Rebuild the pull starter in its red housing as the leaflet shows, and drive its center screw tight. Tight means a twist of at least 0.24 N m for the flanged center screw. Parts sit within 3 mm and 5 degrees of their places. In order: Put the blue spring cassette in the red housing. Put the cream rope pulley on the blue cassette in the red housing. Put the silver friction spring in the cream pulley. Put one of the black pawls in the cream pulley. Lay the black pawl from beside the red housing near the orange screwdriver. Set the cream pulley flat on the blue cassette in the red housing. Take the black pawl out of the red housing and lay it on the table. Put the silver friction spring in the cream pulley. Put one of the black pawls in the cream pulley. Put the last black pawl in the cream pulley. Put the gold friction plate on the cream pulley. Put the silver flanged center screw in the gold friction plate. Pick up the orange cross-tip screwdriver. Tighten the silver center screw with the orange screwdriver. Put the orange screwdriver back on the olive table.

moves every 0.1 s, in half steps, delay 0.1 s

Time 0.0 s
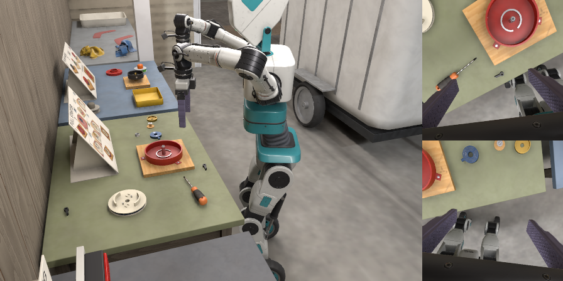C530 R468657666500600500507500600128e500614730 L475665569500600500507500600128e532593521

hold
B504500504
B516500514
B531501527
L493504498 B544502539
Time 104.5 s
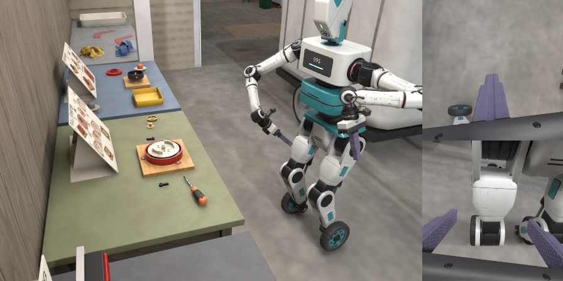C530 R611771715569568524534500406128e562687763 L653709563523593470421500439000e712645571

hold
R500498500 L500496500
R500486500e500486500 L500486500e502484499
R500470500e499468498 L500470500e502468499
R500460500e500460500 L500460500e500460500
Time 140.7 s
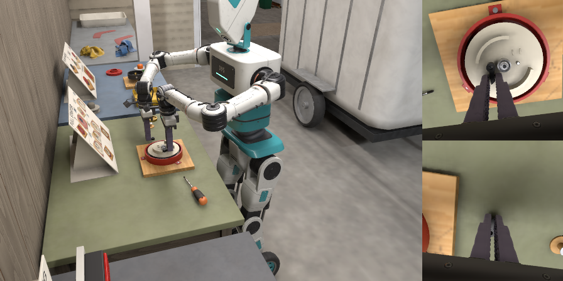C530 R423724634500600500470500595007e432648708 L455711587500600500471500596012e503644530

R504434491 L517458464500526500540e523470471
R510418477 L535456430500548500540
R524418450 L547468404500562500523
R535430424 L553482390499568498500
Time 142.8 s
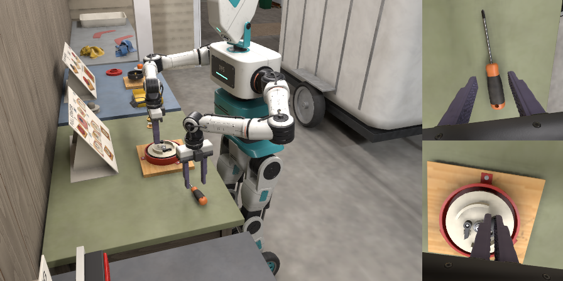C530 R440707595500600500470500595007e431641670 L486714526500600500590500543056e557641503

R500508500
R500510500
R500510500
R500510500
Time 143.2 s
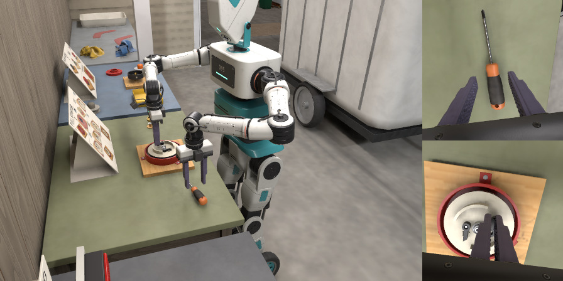C530 R440709595500600500471500596007e431642670 L486714526500600500590500543056e557641503

R500508500
R500508500
R500510500
hold
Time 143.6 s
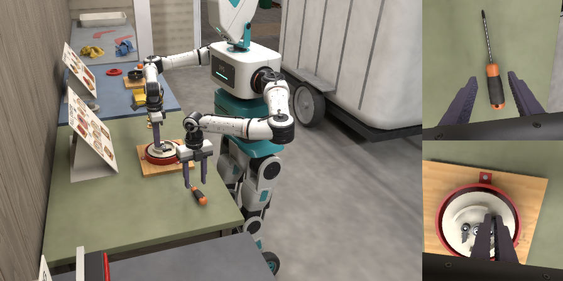C530 R440711595500600500471500596007e431643670 L486714526500600500590500543056e557641503

hold
R500500500
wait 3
R500500500500500500514
R500500500500500500505
hold
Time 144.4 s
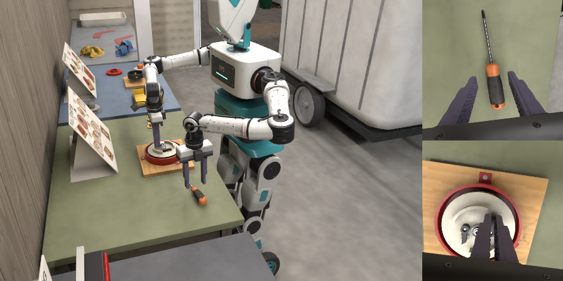C530 R440712595500600500471500596007e431643670 L486714526500600500590500543056e557641503

hold
hold
hold
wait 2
R500486500500500500540
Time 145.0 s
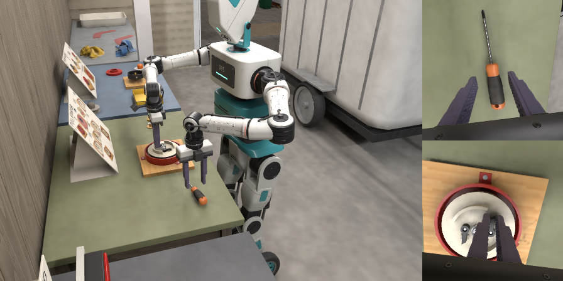C530 R440712595500600500471500596012e431643670 L485714526500600500590500543056e557641503

R498470507500500500540
R490462540500506500540
R482464578500514500540
R477476606500520500540
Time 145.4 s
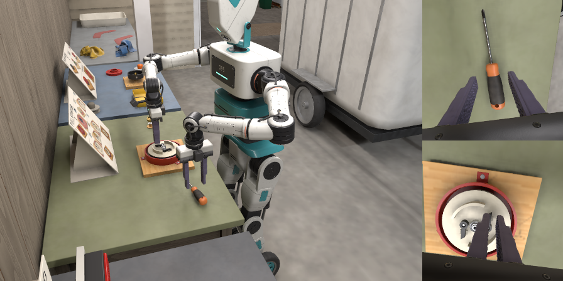C530 R439706599500600500473500596022e430641674 L486714526500600500590500543056e557641503

R474488619500520500528
R473498623501520498500
R474502625501520498500
R474506625502520499500
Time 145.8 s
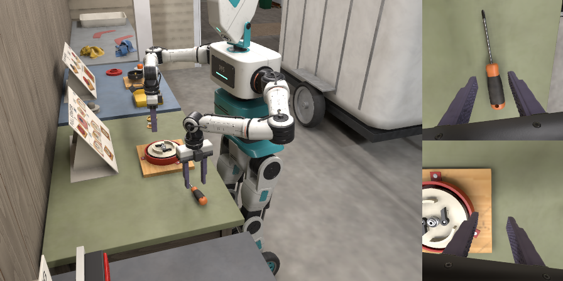C530 R434703624500600499487501599058e430639700 L485714526500600500590500543056e557641503

R472510626502522499500
R472512624502522499500
R473516623502520499500
R473520623502520499500
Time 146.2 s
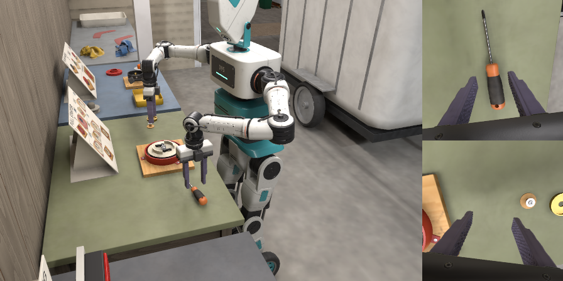C530 R427705652500600499504501600072e439639727 L485714526500600500590500543056e557641503

R473526621502520499500
R474536619502520499500
R477546608502520499500
R483550575502516499500
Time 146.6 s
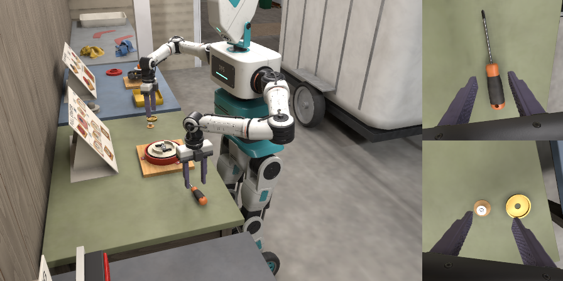C530 R421711679500600499519501598072e456638746 L486714526500600500590500543056e557641503

R490546540502510499500
R496528516
R499508504501502502500
hold
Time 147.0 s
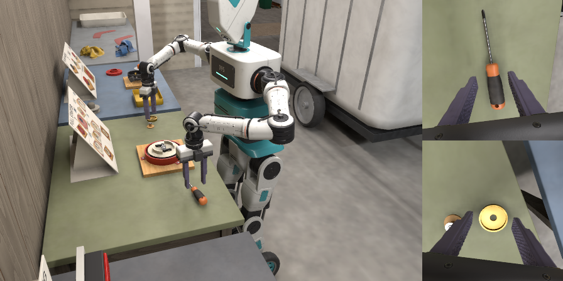C530 R419720690501600500527500596072e461637750 L485714526500600500590500543056e557641503

hold
R504512501
R506524500
R504524501
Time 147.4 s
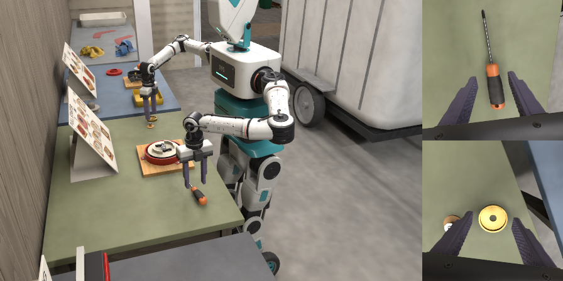C530 R419721690500600500528500596072e461637750 L486714526500600500590500543056e557641503

R500518500
hold
hold
R500500500
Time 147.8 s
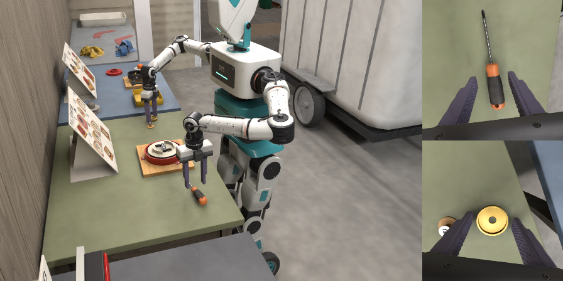C530 R420725690500600500528500596072e461638750 L485714526500600500590500543056e557641503

hold
R500500500500500500472
hold
hold
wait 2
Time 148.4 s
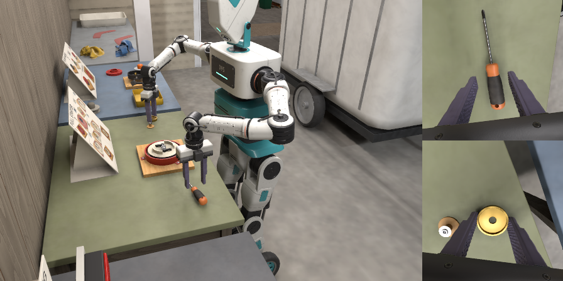C530 R420725690500600500528500596054e461638750 L485714526500600500590500543056e557641503

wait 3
R500482500
R501462498
R505438482500490500500
R510422460499478498500
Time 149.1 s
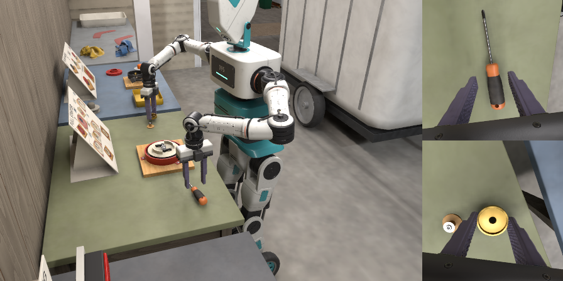C530 R420719689500600500527500596054e461637750 L485714526500600500590500543056e557641503

R518426429501472498500
R526442404502470499500e439498450 Le500502500
R530458390500470500500
R531468386500470500500
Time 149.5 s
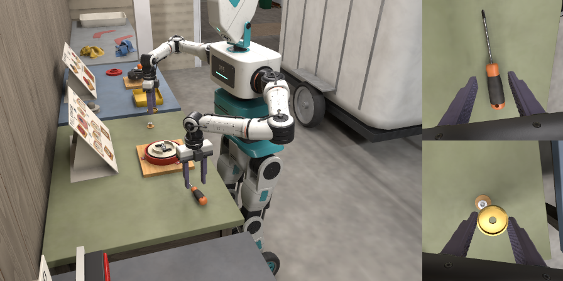C530 R425704672500600501505499600054e453637744 L485714526500600500590500543056e557641503

R533480383499470498500
R531486384498470499500
R531490384498470501500e444502395
R532492381498470501500e452494391
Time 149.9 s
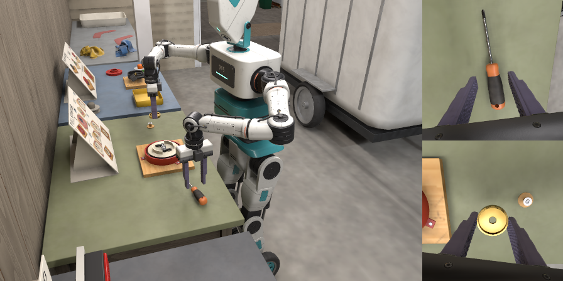C530 R432700647500600501482499598054e438638724 L485714526500600500590500543056e557641503

R532496381498470501500
R532500381498470501500
R532502381498470499500
R533508383498470499500
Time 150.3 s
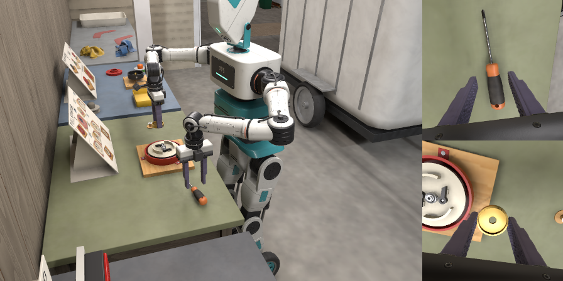C530 R439699620500600501460499592054e429638697 L485714526500600500590500543056e557642503

R533514383498470501500
R530520388498472501500
R521528418498478501500
R514530451496484501500
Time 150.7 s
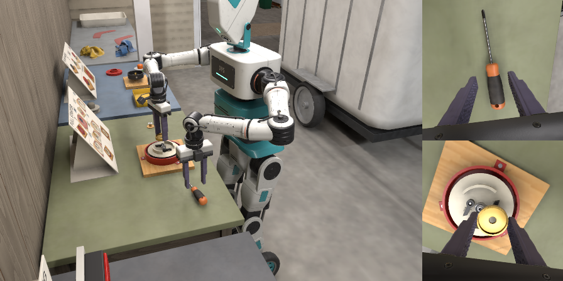C530 R446703596501600501441499581054e430639671 L486714526500600500590500543056e557642503

R504520478496492501500
hold
hold
hold
R500502500
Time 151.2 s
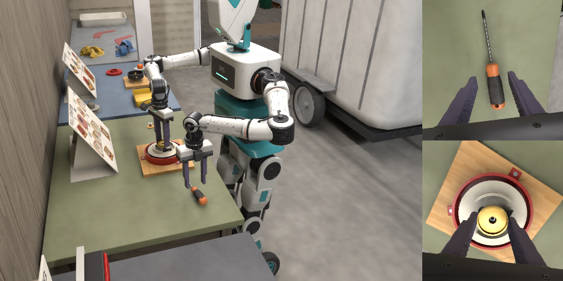C530 R447706591500600500437500577054e432641665 L485714526500600500590500543056e557642503

R500504500
R498506501
R498508501
R500510500
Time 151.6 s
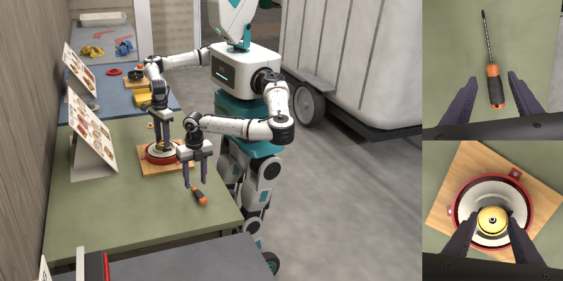C530 R447707591500600500437500577054e432642665 L486714526500600500590500543056e557642503

R500510500
R500508500
hold
hold
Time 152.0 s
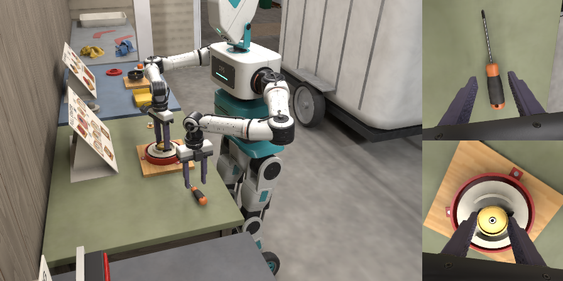C530 R447709591500600500437500578054e432642665 L486714526500600500590500543056e557642503

R500500500
hold
hold
hold
R500500500500500500524
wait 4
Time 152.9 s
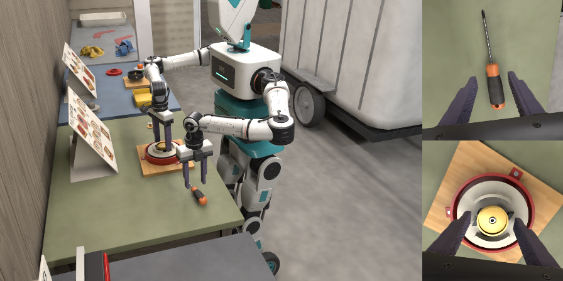C530 R447709591500600500437500578078e432642665 L485714526500600500590500543056e557642503

hold
R500478500500500500460
R498458507500500500460
R484462542500508500460
R470478581500516500500
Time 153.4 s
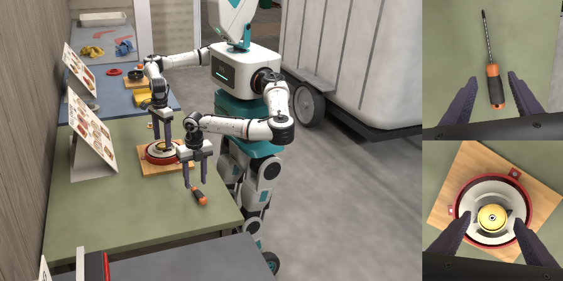C530 R447704592500600500437500577078e432640665 L485714526500600500590500543056e557642503

R462488606500520500460
R461496616502522499466
R460502619501522498500
R460504619501522498500
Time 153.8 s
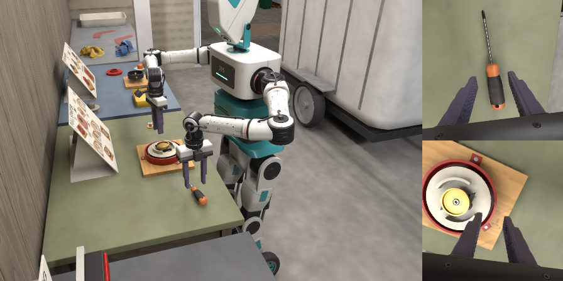C530 R439701613499600499449500586038e428639688 L485714526500600500590500543056e557642503

R460506621502522499500
R460510619502522499500
R460516619502524499500
R459522617502524499500
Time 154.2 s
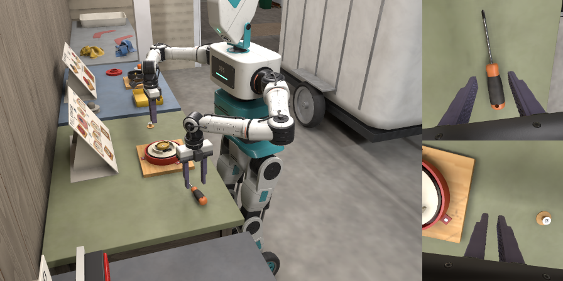C530 R429702643500600499466501594017e437640721 L486714526500600500590500543056e557642503

R460532612502522499500
R464544603502520499500
R476550573502516499500
R488546539502512501500
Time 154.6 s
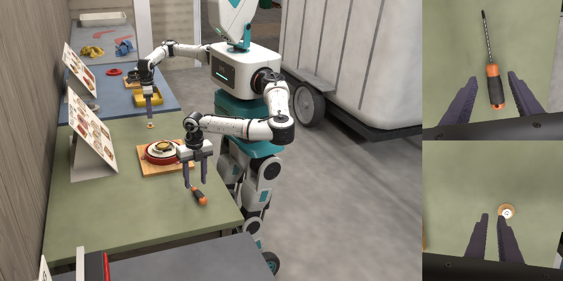C530 R421709664501600499481501598017e446640735 L486714526500600500590500543056e557642503

R494528514
R499508502500502500500
hold
hold
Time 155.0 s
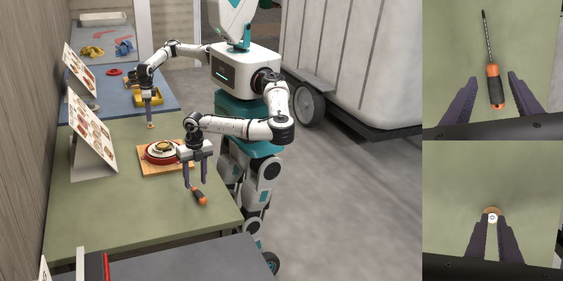C530 R420715669501600500486500599017e448641738 L486714526500600500590500543056e557642503

R502514499
R504526499
R504524501
R502516499
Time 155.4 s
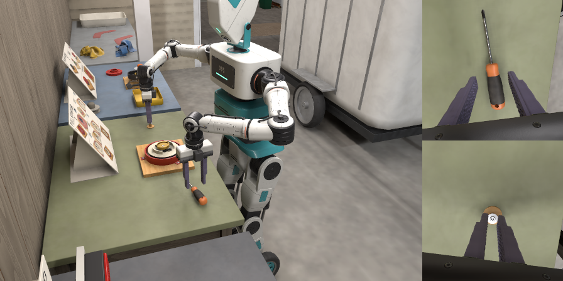C530 R420718669501600500486500599017e448642738 L486714526500600500590500543056e557642503

R500510500
hold
hold
R500502500501500502483
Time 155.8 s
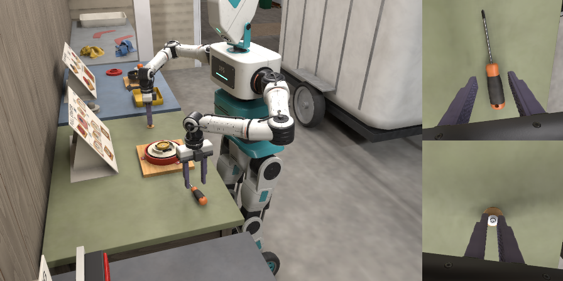C530 R421720669501600500486500599017e448642738 L486714526500600500590500543056e557642503

hold
hold
hold
hold
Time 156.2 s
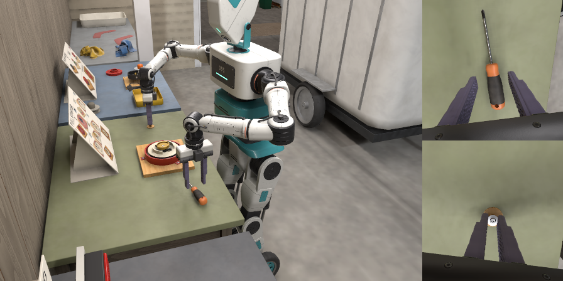C530 R420720669500600500486500599011e448642738 L486714526500600500590500543056e557642503

hold
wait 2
R500484500
R501464498499498498500e498484499
R506440484499486498500
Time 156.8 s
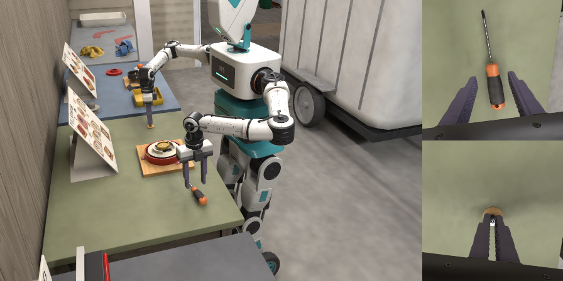C530 R420719669500600500486500599009e448642738 L485714526500600500590500543056e557642503

R511424466500472500500
R520430437500466500500
R528444414502462499500
R533460400502460499500
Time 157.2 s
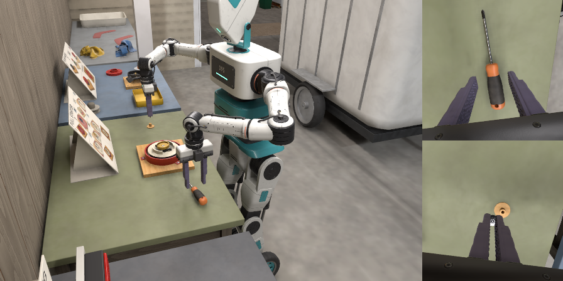C530 R423705661500600499469501595009e444639734 L486714526500600500590500543056e557642503

R535472393500462500500
R535482393498462501500e456494400
R535490393498460499500e464490400
R537494391498460499500
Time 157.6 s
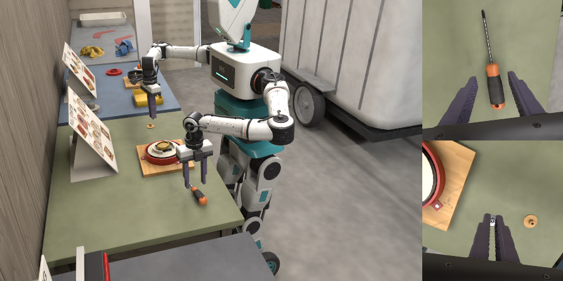C530 R431698638500600501442499581009e433638713 L485714526500600500590500543056e557642503

R537496391498462501500
R535502393498462501500
R535506393498460501500
R535514393498460501500
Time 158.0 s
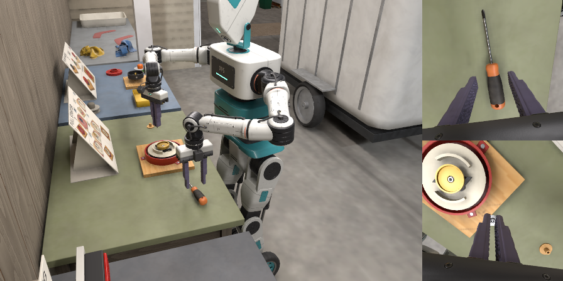C530 R439697614500600501420500560009e428637688 L486714526500600500590500543056e557642503

R534522397498464501500
R525528425498472501500
R515530457498480501500
R505520482498490501500
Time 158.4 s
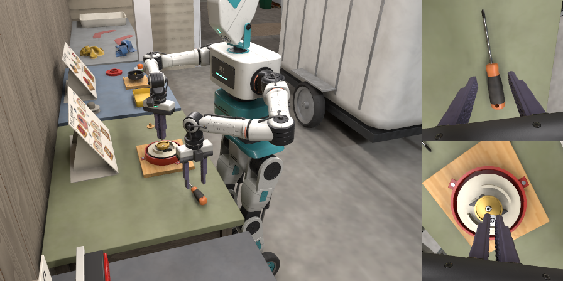C530 R446701593500600501407500536009e431639666 L486714526500600500590500543056e557642503

hold
hold
hold
hold
